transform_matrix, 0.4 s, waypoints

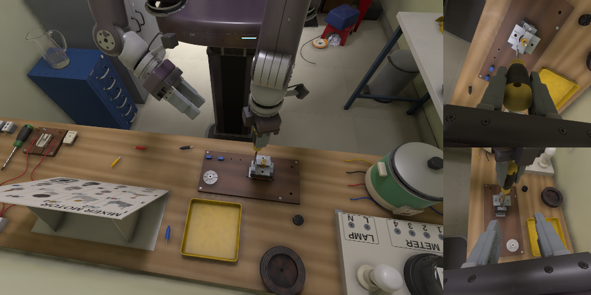R 398 -38 324, 25 75 -62, 92 1 38, 50. L 415 125 243, 1 0 -100, 95 32 1, 33. Base. Camera 738 89 738, -49 -10 -87, -14 99 -4
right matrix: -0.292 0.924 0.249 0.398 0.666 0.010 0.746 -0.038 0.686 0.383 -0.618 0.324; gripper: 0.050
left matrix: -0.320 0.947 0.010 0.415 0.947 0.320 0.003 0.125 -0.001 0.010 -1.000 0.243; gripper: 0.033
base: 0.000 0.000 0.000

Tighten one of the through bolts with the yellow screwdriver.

right matrix: -0.292 0.924 0.249 0.398 0.666 0.010 0.746 -0.039 0.686 0.383 -0.618 0.324
left matrix: -0.948 0.319 0.006 0.417 0.319 0.948 -0.005 0.123 -0.007 -0.003 -1.000 0.243; gripper: 0.000
